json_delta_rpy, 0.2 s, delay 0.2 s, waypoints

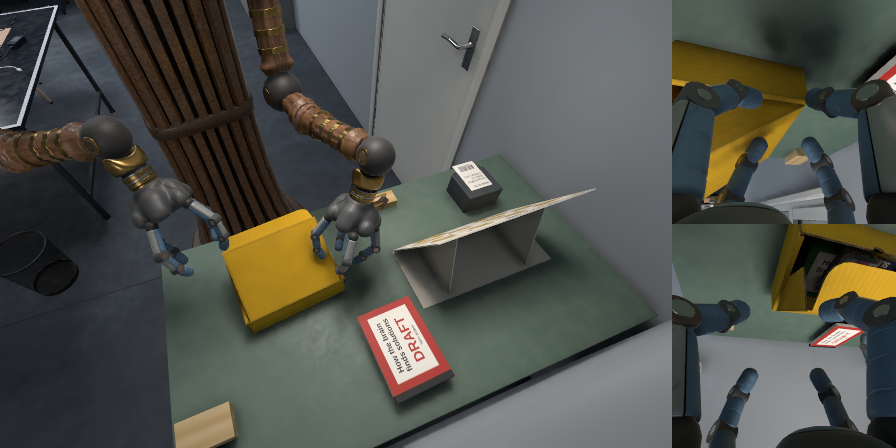R 545 -130 224, 54 20 -82, 39 80 46, 104, tips 0 -62 179, 62 0 179, 0 61 179, -61 0 179. L 651 165 121, 17 -40 -90, 51 82 -27, 68, tips 0 44 179, 45 -1 179, -1 -44 179, -45 0 179. Base. Camera 1028 -24 849, -53 25 -81, 46 89 -2

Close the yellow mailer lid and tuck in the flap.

{"right": {"position": {"x": -23.4, "y": 67.1, "z": 11.1}, "rotation": {"roll": -5.2, "pitch": 3.7, "yaw": -15.2}, "index": {"index_x": -0.4, "index_y": 0.0, "index_z": -0.1}, "ring": {"ring_x": -0.1, "ring_y": 0.0, "ring_z": 0.0}}, "left": {"position": {"x": 8.0, "y": -2.5, "z": -1.2}, "rotation": {"roll": 4.9, "pitch": 0.4, "yaw": -5.0}, "thumb": {"thumb_x": 0.0, "thumb_y": -0.1, "thumb_z": -0.1}, "index": {"index_x": 0.5, "index_y": -0.1, "index_z": 0.1}, "middle": {"middle_x": 2.9, "middle_y": -0.2, "middle_z": 0.2}, "ring": {"ring_x": 0.2, "ring_y": 0.1, "ring_z": 0.2}}, "base": {"forward": 0.0, "left": -0.2, "turn_left": 0.0}}
